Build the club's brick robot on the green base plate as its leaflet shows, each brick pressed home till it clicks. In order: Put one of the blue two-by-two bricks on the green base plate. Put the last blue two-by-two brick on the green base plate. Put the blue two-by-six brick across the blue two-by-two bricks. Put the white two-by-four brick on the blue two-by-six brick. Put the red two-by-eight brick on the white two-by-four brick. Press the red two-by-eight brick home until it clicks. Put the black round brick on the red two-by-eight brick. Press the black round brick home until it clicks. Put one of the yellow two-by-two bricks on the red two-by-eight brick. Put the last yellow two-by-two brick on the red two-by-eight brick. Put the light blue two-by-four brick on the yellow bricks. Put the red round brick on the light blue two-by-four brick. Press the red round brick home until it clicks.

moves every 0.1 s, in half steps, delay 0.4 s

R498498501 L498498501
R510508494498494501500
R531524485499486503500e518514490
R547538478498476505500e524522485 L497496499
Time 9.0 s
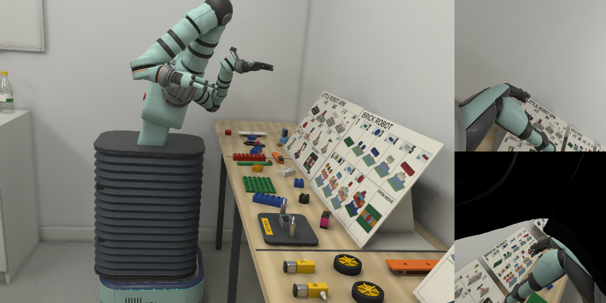C517 R488541551587530540542498409081t513490603i518589604m503590605e491485573 L540534700527502404404500473080t513510603i518411604m503411605e485591779

R555546477497470508500e535532479
R557550480495468509500
R555550486494466507500
R549550492494466507500
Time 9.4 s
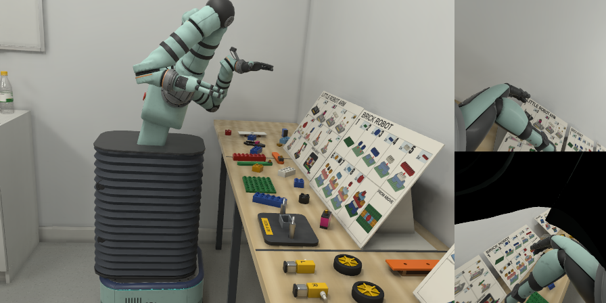C517 R493545549583532546549498413081t513490603i518589604m503590605e492487572 L540534701527502404404500473080t513510603i518411604m503411605e485591779

R545550498492468508500e534536488
R542550506492468506500
R538550512492466506500e534536494
R536554518492466506500e536538498 L498498501
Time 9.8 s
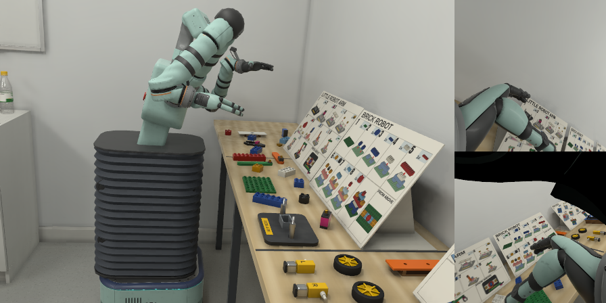C517 R505557545566538565571499429081t513490603i518589604m503590605e500495567 L540534700527502404404500473080t513510603i518411604m503411605e485591779

R532554525492468506500
R527554534492468506500
R524556542491466504500
R520556548490466502500
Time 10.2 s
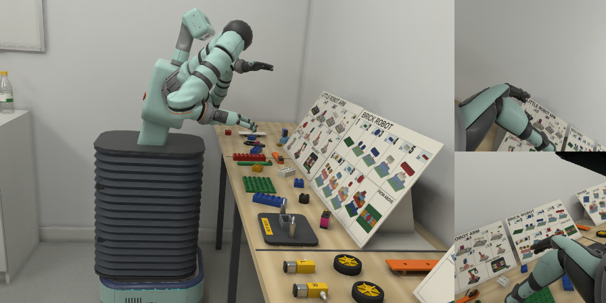C517 R514569548545544578587499450081t513490603i518589604m503590605e507503564 L540534700527502404404500473080t513510603i518411604m503411605e485591779

R515556552490470502500
R509540542493480503500
R501516519496490502500
hold
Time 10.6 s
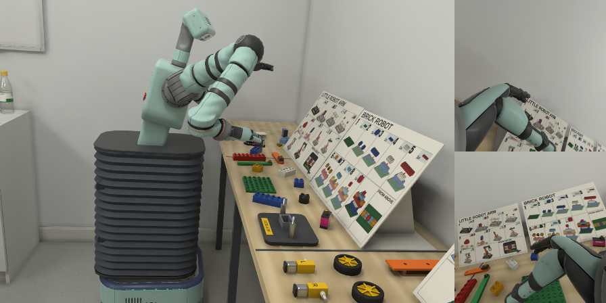C517 R520583556522550583597499475081t513490603i518589604m503590605e516513565 L540534700527502404404500473080t513510603i518411604m503411605e485591779

hold
hold
hold
R498496501
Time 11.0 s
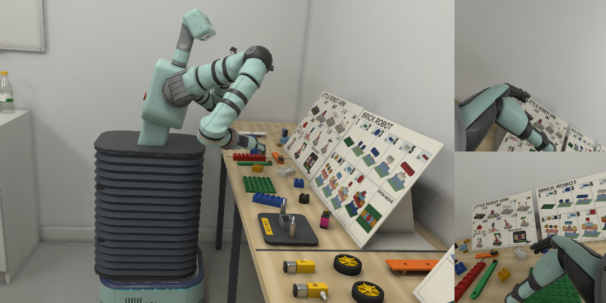C517 R522591563511554584599500487081t513490603i518589604m503590605e524520570 L540534700527502404404500473080t513510603i518411604m503411605e485591779

R498494501
R498492501
hold
hold
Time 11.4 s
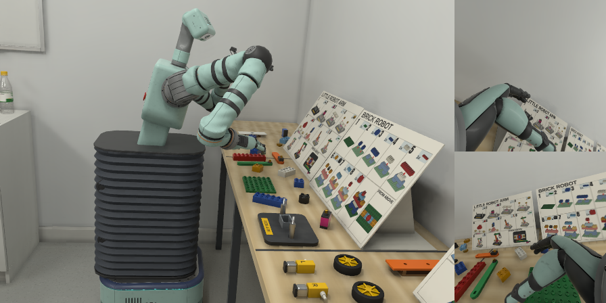C517 R522590563511554583599500487081t513490603i518589604m503590605e524520570 L540534700527502404404500473080t513510603i518411604m503411605e485591779

R498498501
R498492501 L496492500e495490504
R496480502e491478499 L494480500e486468514
R494468500e481460497 L492466501499500498500e477448516
R494456500499500498500e478448499 L492454501e474438515
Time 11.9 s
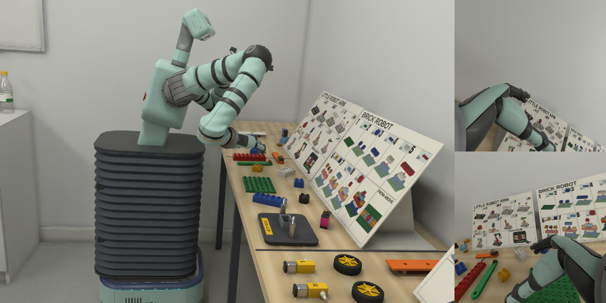C517 R522590563511554583599500487081t513490603i518589604m503590605e523520570 L540534700527502404404500473080t513510603i518411604m503411605e485591779

R496446500e477440503 L494446500e479430511
R498446501e480440504 L497448499502500499500e482434508
R500452500e482446503 L501452502e482442503
R500458500e483452501 L499456503e483448501
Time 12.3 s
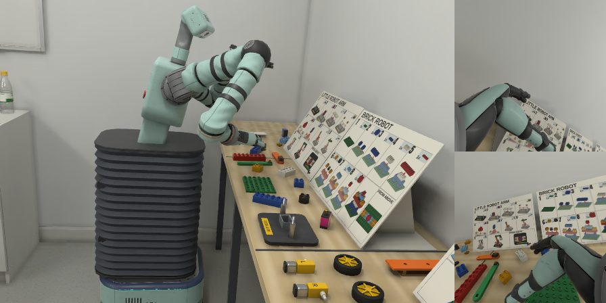C517 R521586563511554584599500487081t513490603i518589604m503590605e521514569 L539530700527501404404500473080t513510603i518411604m503411605e483584782

R498458501e485454500 L498460501e485452500
R498458501e486454502 L498460501e485454500
R498458501e487456501 L498460501e487454499
R498460501e487458501 L498462501e487454499
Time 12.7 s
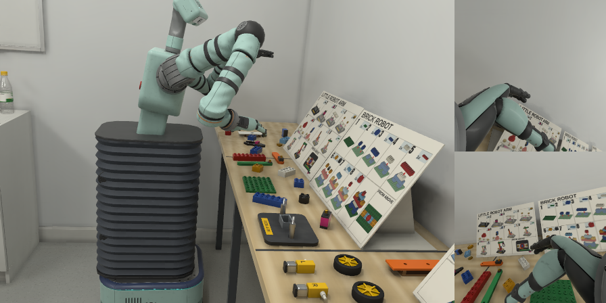C517 R521576563511554583599499487081t513490603i518589604m503590605e516501570 L539520700527502404404501473080t513510603i518411604m503411605e478569784

R499460503e487456501 L498460501e488454498
R500460500e487456501 L501460502e488454498
R500460500e487456499 L501460502e488454498
R498460501e488456498 L500462500e488454498
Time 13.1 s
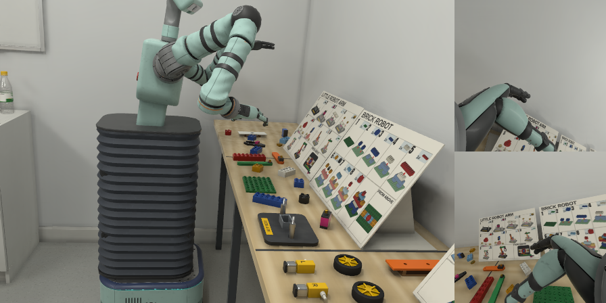C517 R521566563511554583599499487081t513490603i518589604m503590605e512490569 L539510700527502404404501473080t513510603i518411604m503411605e475558784

R498468501e490462496 L500470500499500503500e486460497
R500480500501500502500e494476496 L501482502e488472498
Re497490499 Le494488502
hold
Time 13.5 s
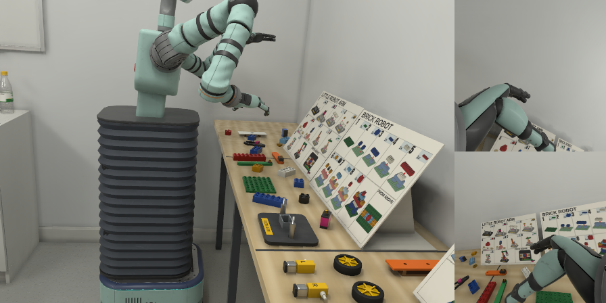C517 R521557563511554583599499487081t513490603i518589604m503590605e509480569 L539501700527502404404501473080t513510603i518411604m503411605e472548784

R499496503
hold
hold
L493524503510504502500t500497501i500503501m500504500
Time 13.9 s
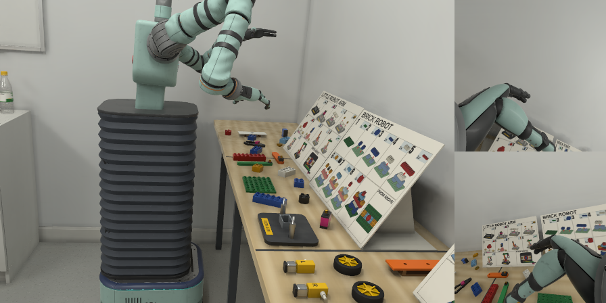C517 R521553563511554584599500487081t513490603i518589604m503590605e507475568 L540498700527501404404500473080t513510603i518411604m503411605e469541783

R497496499 L492554506519510505500t500491501i500509501m500509500
L493568509526514504500t500488501i500511501m500512500
L494576511533516506500t500488500i500512500m500512500
L493576509535516505500t500489500i500510500m500512500
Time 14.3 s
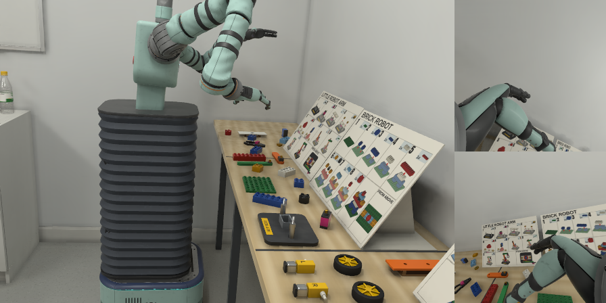C517 R522553563511554584599500487081t513490603i518589604m503590605e507475568 L540498700527501404404500473080t513510603i518411604m503411605e470541784

L494570507535516505500t500497500i500502500m500502500
L493566505535516505500t501481499i500512500m500507500
L494564507534516503500t500496500i500503500m500504500e503490501
L494564507535516501500i500503500
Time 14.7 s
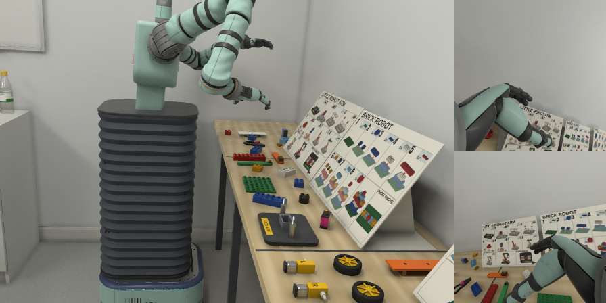C517 R522553563511554584599500487081t513490603i518589604m503590605e507475568 L539514702517521404402500483064t513499605i518423606m503422605e462537789

L493562505535516501500i500499500
L493560505535516501500
L493560505534516499500
L493560505535516496500
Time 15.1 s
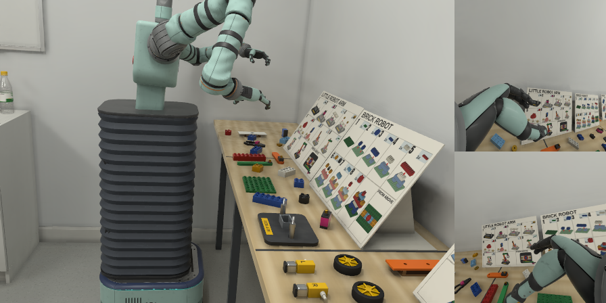C517 R522553563511554584599500487081t513490603i518589604m503590605e507475568 L538531703505545411400500495042t513486605i518433606m503430605e461533791

L493560505535516496500
L493560503535516496500
L494562502534516494500
L493564503534516492500
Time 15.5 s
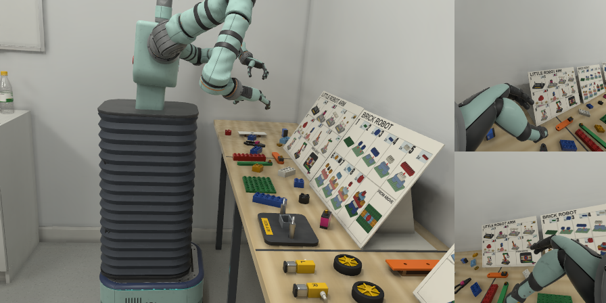C517 R522553563511554584599500487081t513490603i518589604m503590605e507475568 L537544705496565424400500506046t513490605i518431606m504431605e463532790

L493564503533516491500
L493566503533516491500
L491568504533516491500
L491572504532516489500e504538483
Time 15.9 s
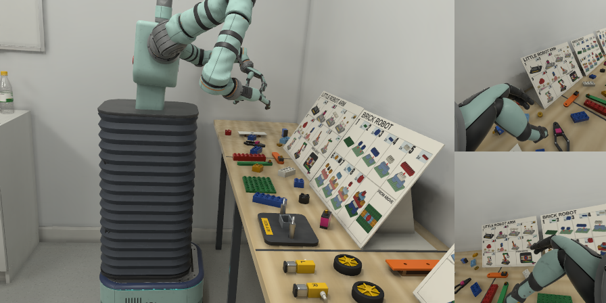C517 R522553563511554584599500487081t513490603i518589604m503590605e507475568 L535561706489584447402500520046t513490605i518431606m504431605e466534788

L491574504532516489500
L491576504530516488500
L489572505525514487500
L491556504520510490500
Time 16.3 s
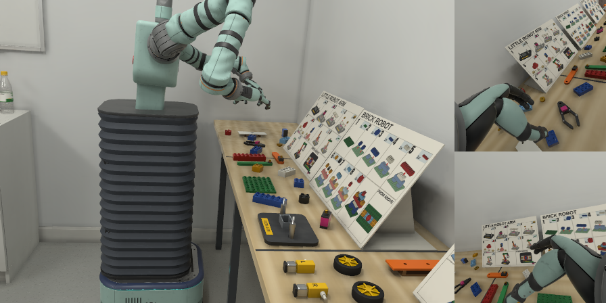C517 R522553563511554584599500487081t513490603i518589604m503590605e507475568 L534577708491595471405500532046t513490605i518432606m504431605e468539785

L493538503513506495500
L496518502507502497500
hold
hold
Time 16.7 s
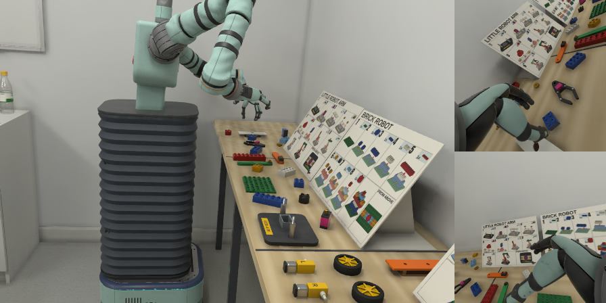C517 R522553563511554584599500487081t513490603i518589604m503590605e507475568 L533595709497600494410500544046t513490605i518432606m504431605e468548781

hold
hold
hold
hold
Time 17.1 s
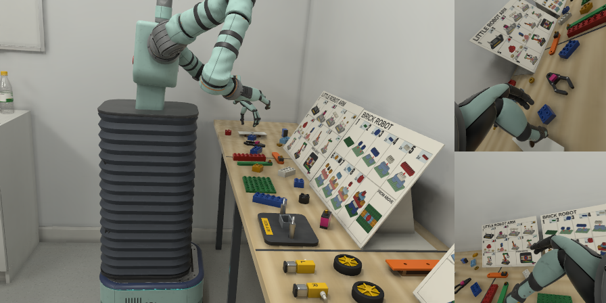C517 R522553563511554584599500487081t513490603i518589604m503590605e507475568 L532601710500600501411500546046t513490605i518432606m504431605e467551780

L496494502
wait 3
L520530490
L536560478497502499500
L526556485
L507540495
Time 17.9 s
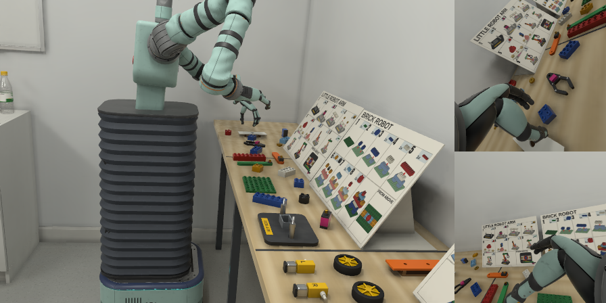C517 R522553563511554584599500487081t513490603i518589604m503590605e507475568 L532600710500600501411500546046t513490605i518432606m504431605e467551780

L497524499
L496514502
L496506502
L498502501
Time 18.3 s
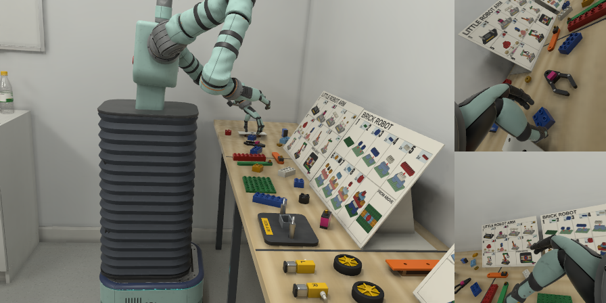C517 R522553563511554584599500487081t513490603i518589604m503590605e507475568 L537610707500600499412500547046t513490605i518432606m504431605e469556775

hold
hold
Lt500497500i500503500m500503500
Lt500495500i500505500m500505500
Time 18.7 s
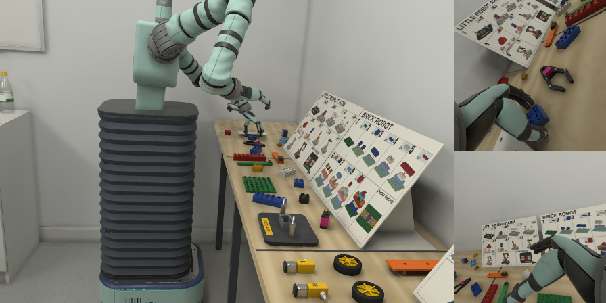C517 R522553563511554584599500487081t513490603i518589604m503590605e507475568 L537614707500600499412501547046t513490605i518432606m504431605e468559774

Lm500505500
Lt500495500i500506500m500505500
Lt500496500i500506500m500505500
Lt500496500i500506500m500505500
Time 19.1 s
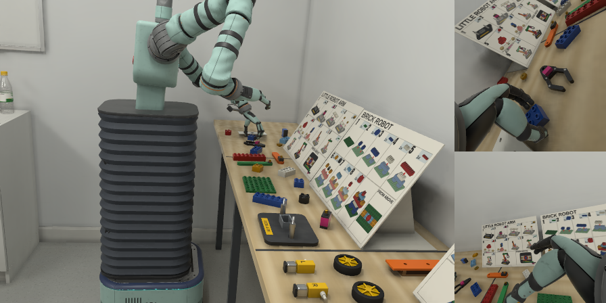C517 R522553563511554584599500487081t513490603i518589604m503590605e507475568 L537614707500600499412501547045t513490605i518432606m504432605e468559773

Lt500496500i500507500m500505500
Lt500495500i500507500m500505500
Lt499500500i500501500m500505500
Lt500495499i500504499m500501500
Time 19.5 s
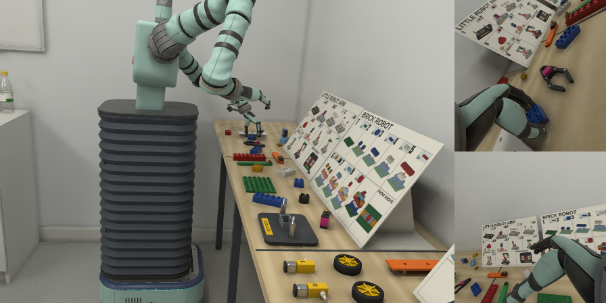C517 R522553563511554584599500487081t513490603i518589604m503590605e507475568 L537614707500600499412501547033t513484605i518439606m504438605e468559773

Lt500490498i500506498m500501499
Lt501487497i500507497
Li500507498m500502499
Lt501488498i499509498m500504499
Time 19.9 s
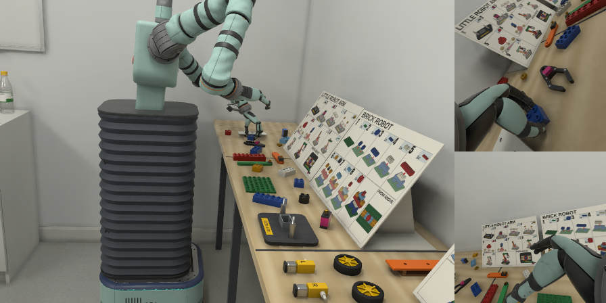C517 R522553563511554584599500487081t513490603i518589604m503590605e507475568 L537614707500600499412501547029t513484605i518443606m504443606e468559773

hold
hold
hold
L497470499500498500500
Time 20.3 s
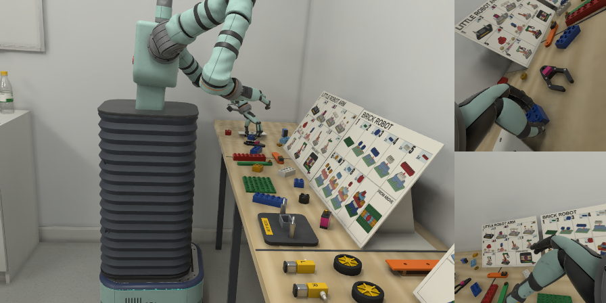C517 R522553563511554584599500487081t513490603i518589604m503590605e507475568 L537614707500600499412501547027t513482604i518443605m504442605e468559773

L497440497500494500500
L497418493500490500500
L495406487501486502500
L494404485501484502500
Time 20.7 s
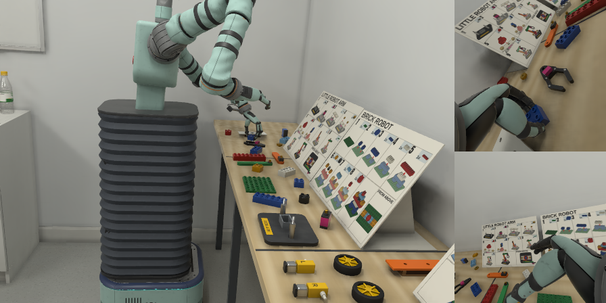C517 R522553563511554584599500487081t513490603i518589604m503590605e507475568 L537614707500600499411501546027t513483605i517443606m503442605e468559773

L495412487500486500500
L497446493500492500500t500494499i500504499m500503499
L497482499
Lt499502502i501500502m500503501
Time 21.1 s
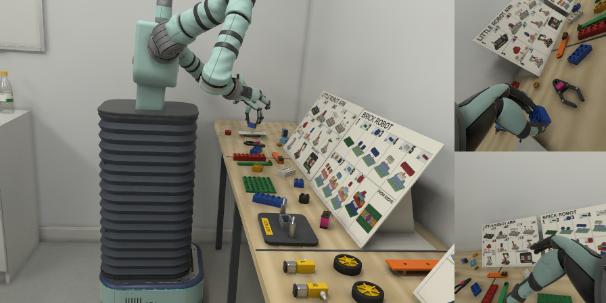C517 R522553563511554584599500487081t513490603i518589604m503590605e507475568 L536595705500600500408500538020t513478604i517447605m503444605e472554775

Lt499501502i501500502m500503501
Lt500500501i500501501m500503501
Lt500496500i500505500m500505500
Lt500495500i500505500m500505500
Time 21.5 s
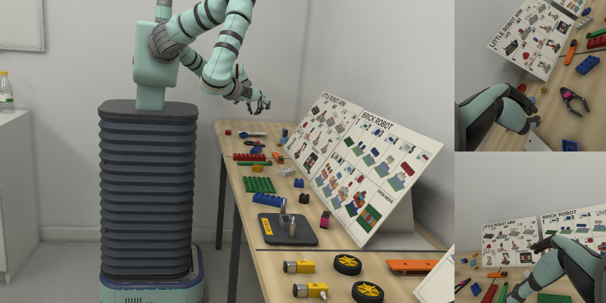C517 R522553563511554584599500487081t513490603i518589604m503590605e507475568 L536586703500600500406500534007t513470603i517453604m504447604e476550775

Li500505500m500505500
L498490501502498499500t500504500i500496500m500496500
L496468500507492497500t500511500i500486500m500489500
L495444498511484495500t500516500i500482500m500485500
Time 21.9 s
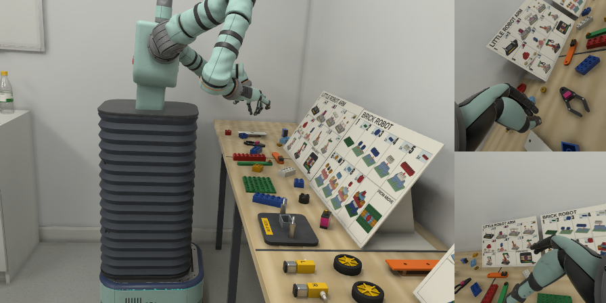C517 R522553563511554584599500487081t513490603i518589604m503590605e507475568 L536586703500600500406500534004t513470604i518454606m504452605e476550775

L493428499517478495500t500518500i500480499m500483500
L488424498523474497500i500485499m500487500
L480430498524472496500m500492500
L471444497524472496500
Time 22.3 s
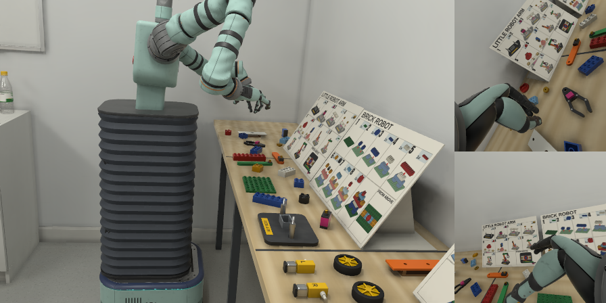C517 R522553563511554584599500487081t513490603i518589604m503590605e507475568 L536582703501600503404500529012t513474605i518450607m504447605e477548775

L464486498523474499500
L466528497524474501500
L475550497525472503500e550448449
L487560499523472503500e552438439
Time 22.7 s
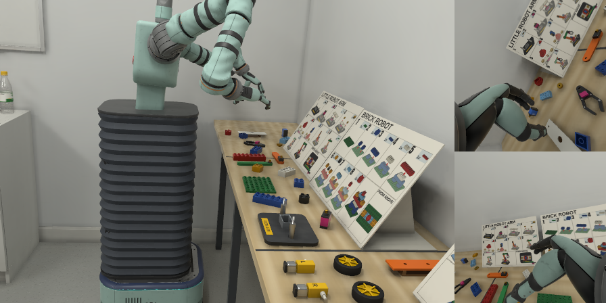C517 R522553563511554584599500487081t513490603i518589604m503590605e507475568 L533567703502598519400500510043t513488605i518433606m504433605e489539770

L491562499523472503500e549448430
L493564499524472505500e542462419
L497566499522474506500e533476414
L497568499520474507500e525492416
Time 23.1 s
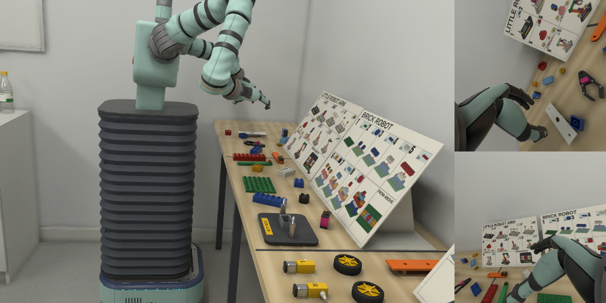C517 R522553563511554584599500487081t513490603i518589604m503590605e507475568 L527574703496593537401500489044t513489604i518432606m504432605e500528761

L497568499518476507500e518508419
L500564500516478506500e510518426
L500550500510484504500e503526451
L498532501506492504500
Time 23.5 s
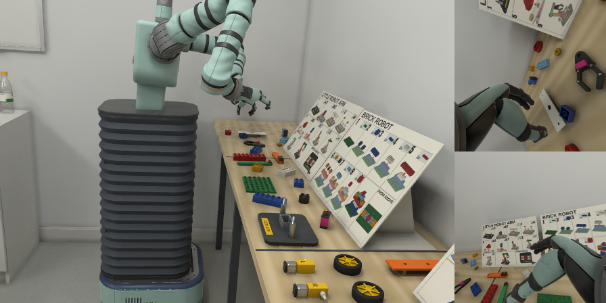C517 R522553562511554584599500487081t513490603i518589604m503590605e507474568 L526590703483584551405500469044t513489604i518432606m504432605e510519743

L496516502
hold
L496498502499500498500
hold
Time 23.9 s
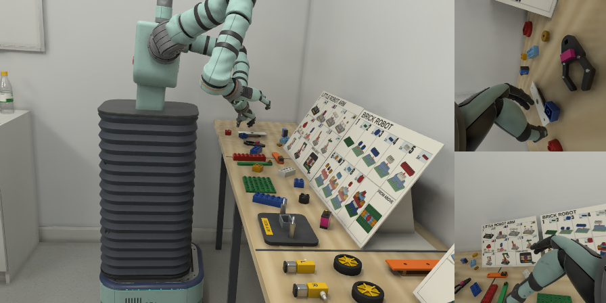C517 R522553562511554584599500487081t513490603i518589604m503590605e507475568 L526602703472577557410500455044t513489604i518432606m504432605e512522727

hold
L508520525
L516542543498498501500
L508540536
